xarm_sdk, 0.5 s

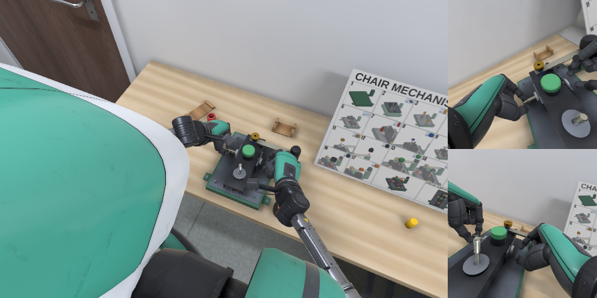R 475 -88 874, 33 46 -83, 93 0 37, 5, tips 15 32 124, 15 61 126, 6 44 74, -10 40 66, -21 39 60. L 475 45 868, 0 -24 -97, -100 -3 1, 3, tips 15 -35 124, 16 -59 126, 7 -45 63, -10 -43 56, -22 -42 51. Base. Camera 9 -166 1664, 49 23 -84, 41 -91 -1
right.set_servo_cartesian([474.7, -88.1, 873.5, 155.7, -25.1, 101.1])
right.set_gripper_position(46)
right.move_thumb(15.3, 32.1, 124.4)
right.move_index(15.4, 61.0, 125.5)
right.move_middle(6.5, 43.6, 73.8)
right.move_ring(-9.7, 40.5, 66.3)
right.move_little(-21.3, 39.1, 59.6)
left.set_servo_cartesian([475.0, 45.0, 867.5, 179.7, -14.1, -88.1])
left.set_gripper_position(23)
left.move_thumb(15.0, -34.7, 124.5)
left.move_index(15.5, -59.2, 126.0)
left.move_middle(6.8, -45.4, 62.6)
left.move_ring(-9.9, -42.5, 55.9)
left.move_little(-21.8, -41.8, 50.6)
base.move(0.0, 0.0, 0.0)

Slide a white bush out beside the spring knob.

right.set_servo_cartesian([475.3, -83.0, 869.4, 155.6, -25.0, 101.1])
right.set_gripper_position(32)
right.move_thumb(15.4, 33.5, 124.2)
right.move_index(15.8, 61.0, 125.4)
right.move_middle(6.5, 43.6, 74.6)
right.move_ring(-9.7, 40.0, 66.3)
right.move_little(-20.8, 39.1, 59.9)
left.set_servo_cartesian([475.1, 51.9, 867.2, 179.7, -13.7, -88.1])
left.set_gripper_position(0)
left.move_thumb(16.3, -52.4, 118.4)
left.move_index(18.5, -40.7, 119.0)
left.move_middle(6.8, -45.5, 62.5)
left.move_ring(-10.0, -42.8, 55.8)
left.move_little(-21.1, -41.0, 51.1)
base.move(0.1, 0.0, 0.0)
